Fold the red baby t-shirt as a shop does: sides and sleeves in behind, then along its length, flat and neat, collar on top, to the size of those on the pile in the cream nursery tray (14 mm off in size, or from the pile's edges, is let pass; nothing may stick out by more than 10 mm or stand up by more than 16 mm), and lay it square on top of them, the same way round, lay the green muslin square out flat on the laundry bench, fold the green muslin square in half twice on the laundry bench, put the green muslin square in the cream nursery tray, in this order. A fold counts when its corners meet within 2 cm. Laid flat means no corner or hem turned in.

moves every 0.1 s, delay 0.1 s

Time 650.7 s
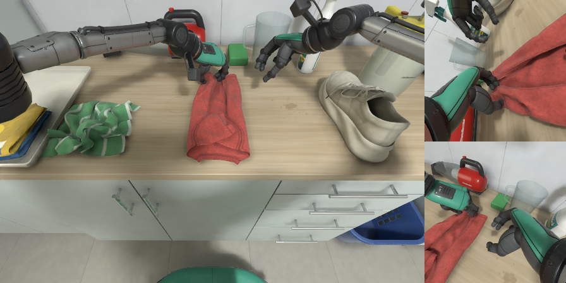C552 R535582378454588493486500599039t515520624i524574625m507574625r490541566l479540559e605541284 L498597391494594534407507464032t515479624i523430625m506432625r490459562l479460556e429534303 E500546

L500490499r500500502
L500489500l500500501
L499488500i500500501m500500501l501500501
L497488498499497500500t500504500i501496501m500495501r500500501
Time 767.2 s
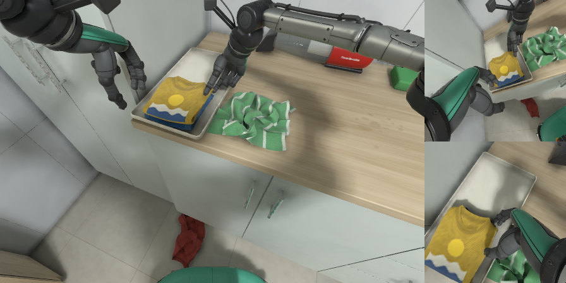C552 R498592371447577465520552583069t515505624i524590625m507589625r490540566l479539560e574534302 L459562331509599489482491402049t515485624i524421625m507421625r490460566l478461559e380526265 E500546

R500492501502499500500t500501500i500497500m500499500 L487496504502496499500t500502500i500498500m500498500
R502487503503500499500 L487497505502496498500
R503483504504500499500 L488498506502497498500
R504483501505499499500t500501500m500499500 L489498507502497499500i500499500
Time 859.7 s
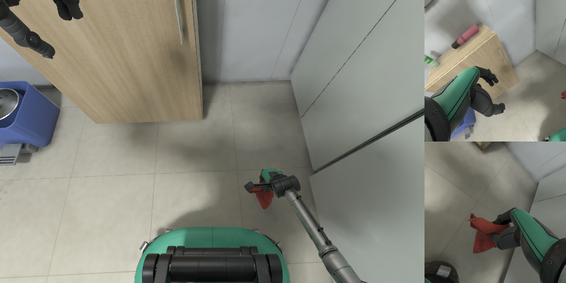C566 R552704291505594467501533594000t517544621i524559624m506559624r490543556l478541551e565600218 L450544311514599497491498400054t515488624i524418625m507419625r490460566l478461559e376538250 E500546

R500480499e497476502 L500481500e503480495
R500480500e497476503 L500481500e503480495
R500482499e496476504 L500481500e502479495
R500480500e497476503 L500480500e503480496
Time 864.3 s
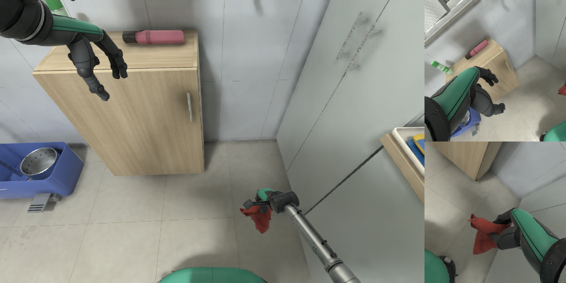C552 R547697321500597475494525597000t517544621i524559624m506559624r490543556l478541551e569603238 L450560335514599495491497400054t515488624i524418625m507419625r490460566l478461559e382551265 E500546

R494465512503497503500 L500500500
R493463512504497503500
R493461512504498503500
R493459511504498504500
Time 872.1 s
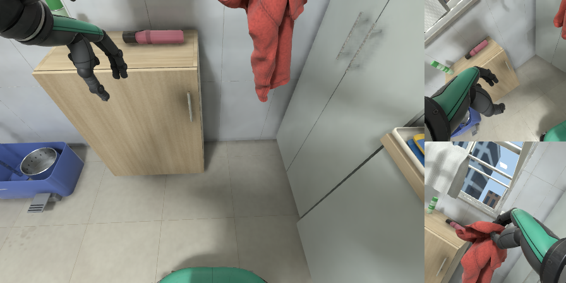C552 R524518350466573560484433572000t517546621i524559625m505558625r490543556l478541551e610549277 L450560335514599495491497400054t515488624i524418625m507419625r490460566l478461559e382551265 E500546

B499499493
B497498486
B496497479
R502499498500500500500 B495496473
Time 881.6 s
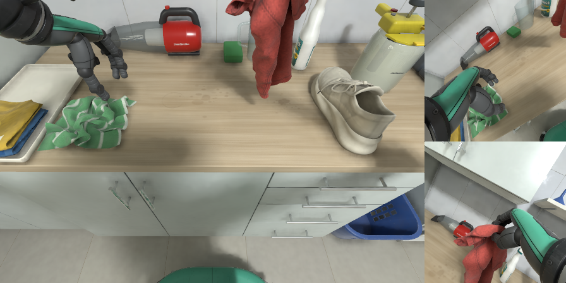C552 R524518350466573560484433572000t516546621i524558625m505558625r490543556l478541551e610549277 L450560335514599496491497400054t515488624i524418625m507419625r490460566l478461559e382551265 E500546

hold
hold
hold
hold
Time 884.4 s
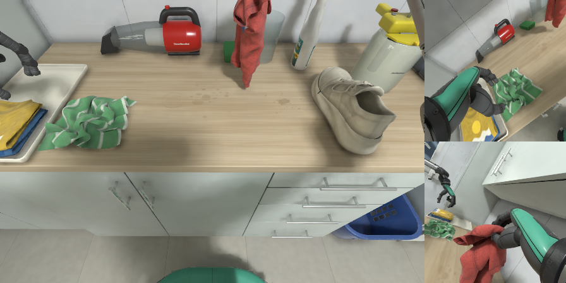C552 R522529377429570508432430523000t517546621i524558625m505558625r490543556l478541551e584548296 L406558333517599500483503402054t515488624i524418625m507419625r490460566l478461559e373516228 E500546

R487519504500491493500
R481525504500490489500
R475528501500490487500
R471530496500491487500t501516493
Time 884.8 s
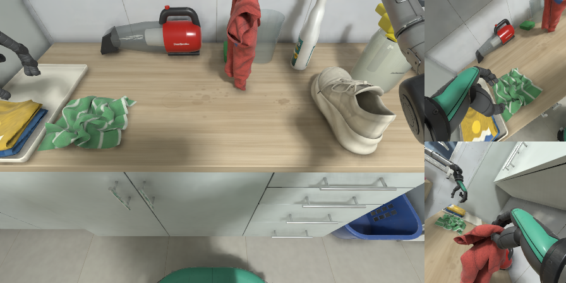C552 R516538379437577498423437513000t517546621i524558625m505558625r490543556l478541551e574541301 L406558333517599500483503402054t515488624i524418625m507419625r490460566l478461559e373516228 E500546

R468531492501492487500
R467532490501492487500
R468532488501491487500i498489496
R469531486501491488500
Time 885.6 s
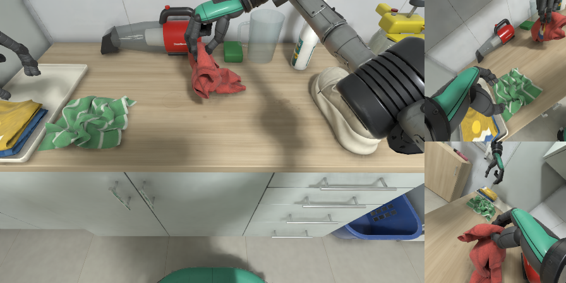C552 R491567368473595488405471488000t517546622i524558625m505558625r490543556l478541551e555541304 L407558333517598500483503402054t515488624i524418625m507419625r490460566l478461559e373516228 E500546

R475527474502492488500e491512498
R476525473502492488500e491509498
R479521473502492489500e493508498
R483519474502493489500
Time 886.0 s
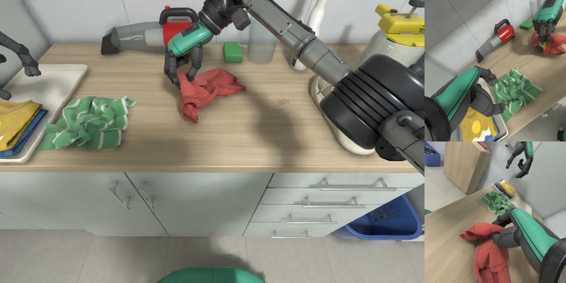C552 R481579357493599490403490476000t517545622i524558625m505557625r490543556l478541551e552546303 L406558334517599500483503402054t515488624i524418625m507419625r490460566l478461559e373516228 E500546

R486516475503495490500
R488514476503496491500
R490513478503497492500
R491511479503498492500
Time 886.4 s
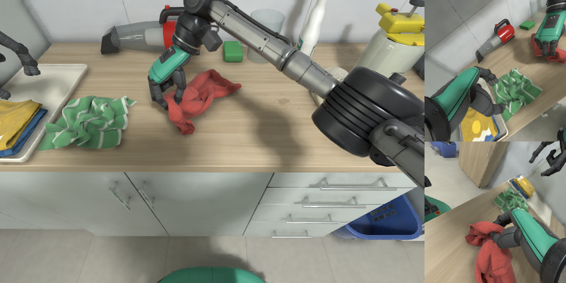C552 R475587347509599494406507468000t517545622i524558625m505557624r490543556l478541551e550549302 L406558333517599500483503402054t515488624i524418625m507419625r490460566l478461559e373516228 E500546

R492509481502498493500
R492508482502498493500
R493507484502498494500
R495505486502498495500
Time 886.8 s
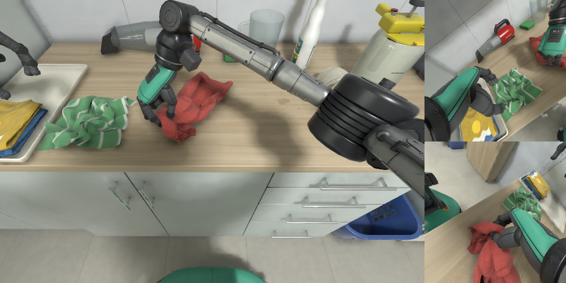C552 R471591338521598499408519465000t517545622i524558625m505557624r490543556l478541551e549551302 L406558333517599500483503402054t515488624i524418625m507419625r490460566l478461559e373516228 E500546

R498502492501499497500
R499500497
hold
hold
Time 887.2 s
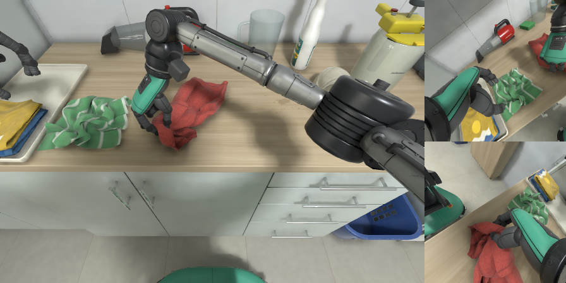C552 R470593335525597501410524464000t517545622i524558625m505557624r490543556l478541551e548551301 L406558333517598500483503402054t515488624i524418625m507419625r490460566l478461559e373516228 E500546

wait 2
Rt501515493
Rt501512495i498491497m500492497
R500500499t500511495i499492497
R500501499t500506498i499494498m500495498r500499502l500499501
Rt499497500i500498499m501499499r500498507l501498506
R500500500t498490502i500502500m501502500r500498506l501498505
Rt498489502m501503500
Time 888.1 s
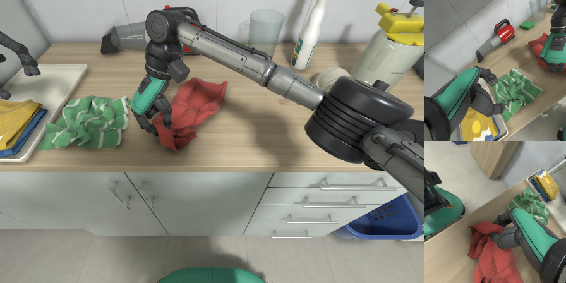C552 R470593335525597501410524464000t517543622i524558625m506557625r490541560l479540554e548551301 L406558333517598500483503402054t515488624i524418625m507419625r490460566l478461559e373516228 E500546

Rt498490502i500503501m500503501r500500502l500500502
Rt499493501i500503501m500504501r500500502l500500502
R499500500i500504500m500504500
R498500499i500502500m500502500r500500502l500500502
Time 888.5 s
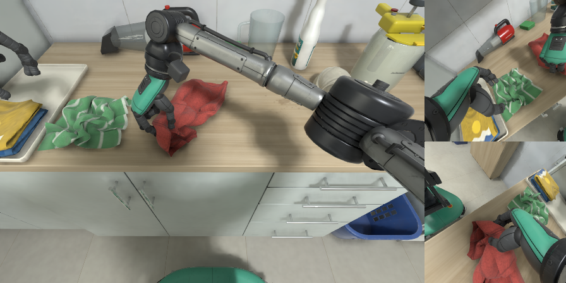C552 R470593335525597500410524464015t515531624i524561626m506562625r490541563l479539557e548551301 L406558333517599500483503402054t515488624i524418625m507419625r490460566l478461559e373516228 E500546

R498500499t500496500i500505500m500505500r500500502
R498500499t500498500i500502500m500502500l500500502
R497500499t500493500i500507500m500507500r500500501
R497500499t500498500i500502500m500501500
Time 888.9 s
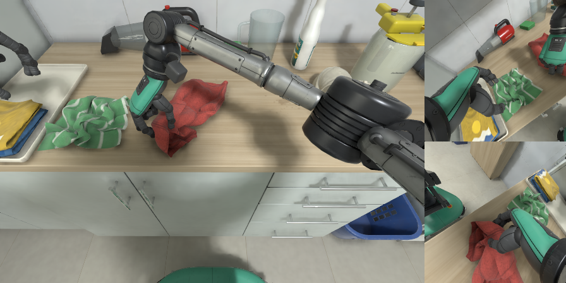C552 R469593334525597500410524464022t515528624i524565625m506566625r490541565l478539559e547551301 L406558333517599500483503402054t515488624i524418625m507419625r490460566l478461559e373516228 E500546

R497500499t500493500i500507500m500506500
R496499499t500499500i500501500m500501500
R494496499500501500500t500493500i500507500m500507500e497493501
R492493498500503501500t500498500i500501500m500502500e498489503
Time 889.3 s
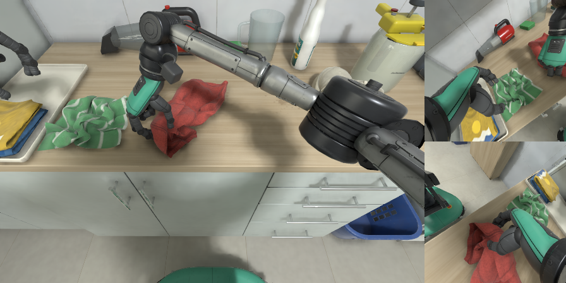C552 R467593334525597500410524464032t515523624i524571625m506570625r490541566l478539560e546551301 L406558333517599500483503402054t515488624i524418625m507419625r490460566l478461559e373516228 E500546

R490489498499504502500t500493500i500506500m500507500e499487503
R491486498499504502500t500499500i500501500m500501500e499487503
R495482499499506503500t501494500i500507500m500506500e503490503
R499479500499509503500t501494500i500507500m500506500e510493502
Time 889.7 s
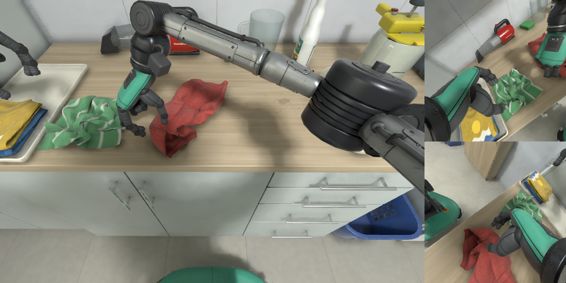C552 R463588333523597498407522469042t514518624i524575626m506576625r490541566l478539560e545546302 L407558333517598500483503402054t515488624i524418625m507419625r490460566l478461559e373516228 E500546

R505474502498513504500i500506500e516494502
R510470504497516505500e522494502
R514468505497517505500
R516471505497516504500 L501500500
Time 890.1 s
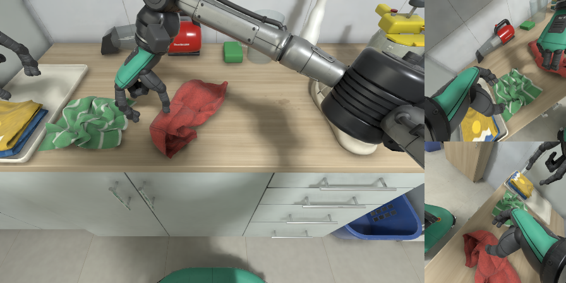C552 R466576334516598491402515489054t515513624i524582626m506582625r490541566l478539560e551543304 L406558334517598500483503402054t515488624i524418625m507419625r490460566l478461559e373516228 E500546

R514479505498513504500 L503500501499500499500
R511489504499510503500 L505500503
R509495504499509502500 L505500504500500499500
R509496504498509502500 L506500505499500499500
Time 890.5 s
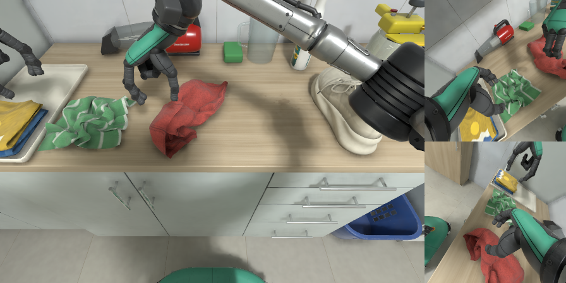C552 R471569336508599486401509507054t515512624i524582626m506582625r490541566l478539560e561542304 L408558334518598500483503402054t515488624i524418625m507419625r490460566l478461559e372517229 E500546

R509496504498510502500 L509499506499500499500
R510497504499511502500 L512499508
R510498504500511501500 L513500509500500499500
R510498505500510501500 L513500509499500499500
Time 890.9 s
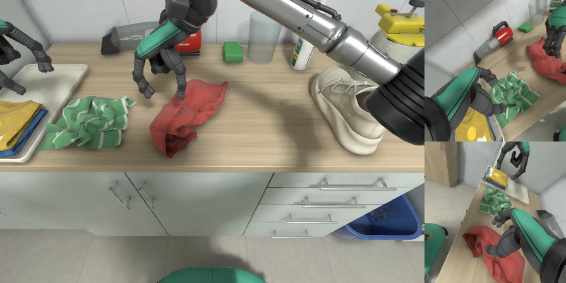C552 R475567338503599483403506523054t515512624i524582626m506582625r490541566l478539560e567543303 L412558337520598498483502402054t515488624i524418625m507419625r490460566l478461559e371524234 E500546

R510499505499510502500 L514499509499500499500
R510499505499511502500 L515499510
R511499506499511501500e514498497 L516500511500500499500
R512499506499510501500e514497497 L517500511
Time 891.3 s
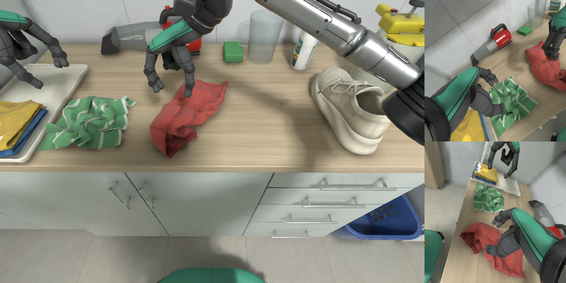C552 R479567340498598482408505538054t515512624i524582626m506582625r490541566l478539560e573543301 L419558342522598497483501402054t515488624i524418625m507419625r490460566l478461559e373538244 E500546

R511498506499510502500 L517499510499500499500
R511498506499510502500 L516499509
R512499506500510502500 L515500509
R512499507500510501500 L515500510500500499500
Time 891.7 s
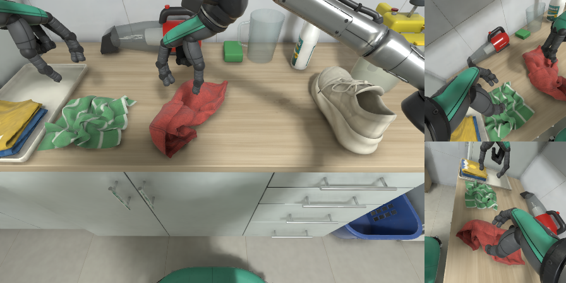C552 R484566342492598482415503552054t515512624i524582626m506582625r490541566l478539560e578543300 L426558346523597496483500401054t515488624i524418625m507419625r490460566l478461559e376547254 E500546

R512499507499510501500 L515500509
R512499507499510502500 L514500509
R512499507499509502500 L513500509500500499500
R513499508499510501500 L514500509
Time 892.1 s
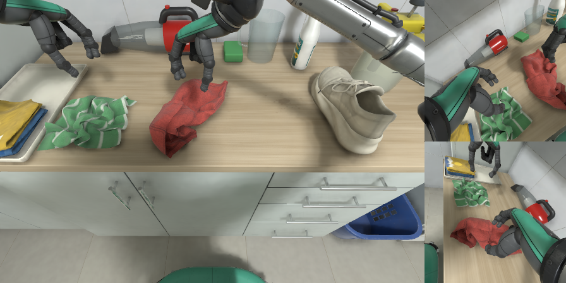C552 R489566346487598482424501564054t515512624i524582626m506582625r490541566l478539560e583543298 L432558350524597496483500402054t515488624i524418625m507419625r490460566l478461559e380550261 E500546

R517499510499513501500 L520503511499500499500
R522499513499516502500 L525504515499500498500
R525499515499517503500 L528505517
R525499516499516503500 L528507516501500498500
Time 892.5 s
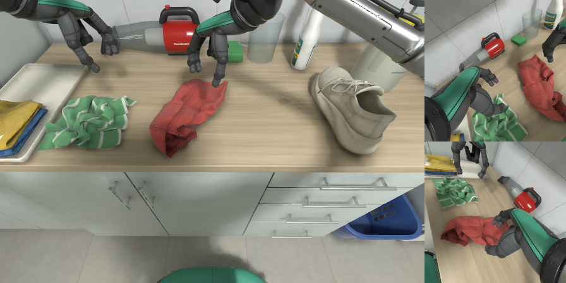C552 R497565351481597484439501579054t515512624i524582626m506582625r490541566l478539560e589543295 L441559356526596494483499402054t515488624i524418625m507419625r490460566l478461559e386553269 E500546

R523499515500515502500 L527507515
R522500514500515502500 L525506515500500498500
R521500514499514502500e510496494 L524506514
R520500513499513502500 L523507513500500499500
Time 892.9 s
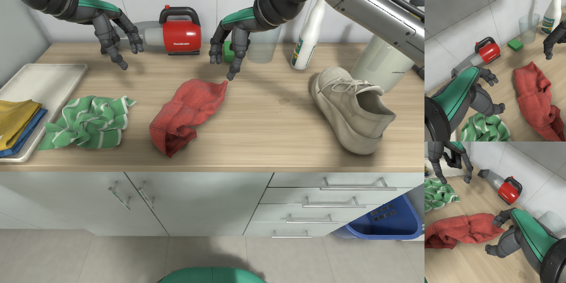C552 R507565358474596489459500591054t515512624i524582626m506582625r490541566l478539560e595544292 L453562363529596494482499402054t515488624i524418625m507419625r490460566l478461559e393556278 E500546

R519499513499511501500 L521506513
R516500510499509501500 L518506511500500499500
R510500506500506501500 L510503506
R503500502 L504501501
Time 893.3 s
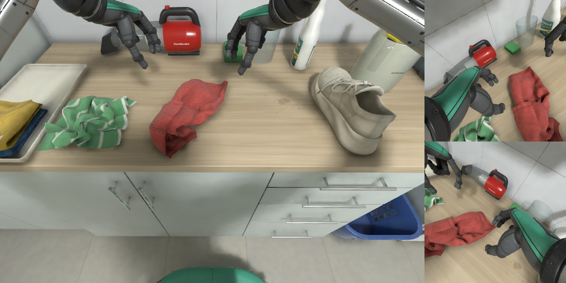C552 R514565363470595491474500596054t515512624i524582626m506582625r490541566l478539560e597543290 L461565368530595494482499402054t515488624i524418625m507419625r490460566l478461559e400557283 E500546

hold
hold
hold
hold
R498505507500504499500
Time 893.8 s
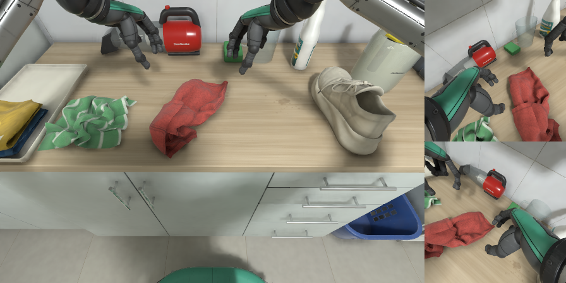C552 R514565363470595492474500597054t515512624i524582626m506582625r490541566l478539560e598543289 L462565368530595494482499402054t515488624i524418625m507419625r490460566l478461559e401558284 E500546

R495510515500508498500
R493513520500510498500
R493515522499512498500i500499500m500499500
R493517523499514498500
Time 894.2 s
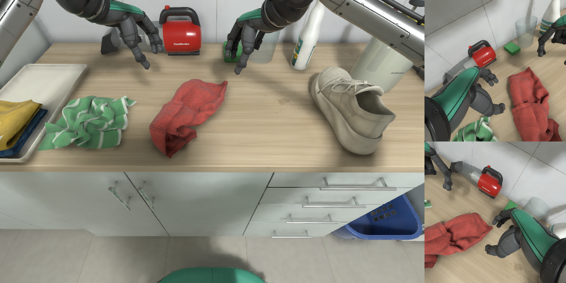C552 R513569369471596494484501599054t515512624i524582626m506582625r490541566l478539560e593543292 L462565368530595494482499402054t515488624i524418625m507419625r490460566l478461559e401558284 E500546

R492517524500515498500t500501500 L500499500
R492518523500515497500i500499500m500499500
R493518522500516497500
R494518519500517497500t500505500i500497500m500497500l501500499e475499509
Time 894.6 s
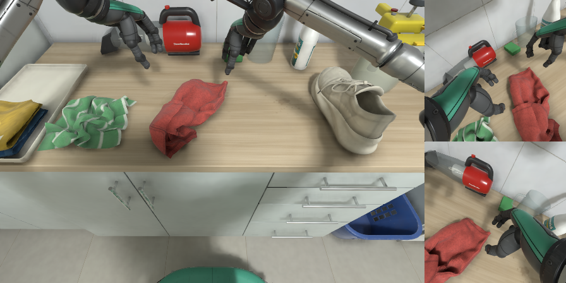C552 R509577380473596498505503600053t515513624i524581626m506581625r490541566l478539560e583545298 L462565368530595494482499402054t515488624i524418625m507419625r490460566l478461559e401558284 E500546

R495518515501518497500t499500500i500499500m500499500l501500500
R497518510501517497500t500501500
R498518505500514497500t500499500
R499516502500508498500
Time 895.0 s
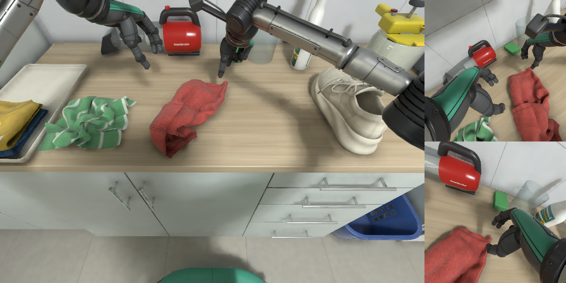C552 R508586387478597504531503595049t515515625i524579626m506579625r490541566l479539560e573545301 L462565368530595494482499402054t515488624i524418625m507419625r490460566l478461559e401558284 E500546

R500516500
R500515499
R501514499
R500512500
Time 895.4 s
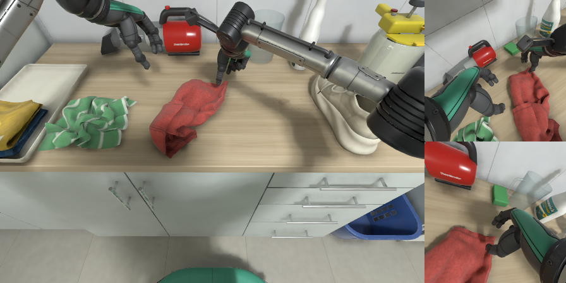C552 R507593387480598506537502593050t515514625i524579626m506579625r490541566l479539560e570548301 L462565368530595494482499402054t515488624i524418625m507419625r490460566l478461559e401558284 E500546

R500511500
R500509500
R500507500
R500503499
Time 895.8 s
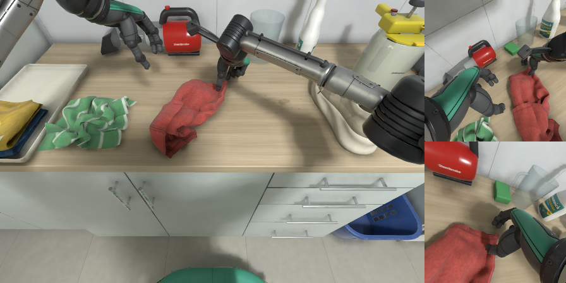C552 R507598387480598506537502593050t515514625i524579626m506579625r490541566l479539560e569550301 L462565368530595494482499402054t515488624i524418625m507419625r490460566l478461559e401558284 E500546

R500501499
hold
hold
R500501498499500501500t500501500i500499500m500499500
R499501497498500501500t500507499i500497499m500497499r500500499l500500499
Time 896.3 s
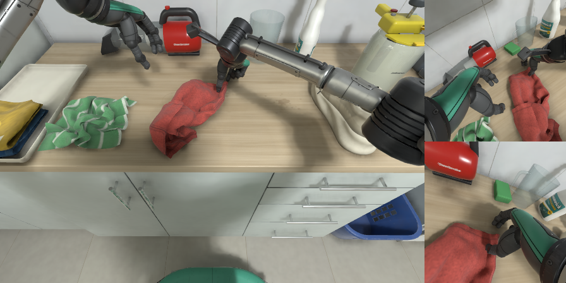C552 R507598387480598506537502593050t515514625i524579626m507579625r490541566l479539560e569551301 L462565368530595494482499402054t515488624i524418625m507419625r490460566l478461559e401558284 E500546

R499501497t501514498i499493499m500493499r500500497l500500497
R498501496t501514498i499493499m499492499
R499500496t501517496i499490499m499490498r500500497l501500497
R499500497499500500500t500512497i500492499m500492498r500500497l501501497
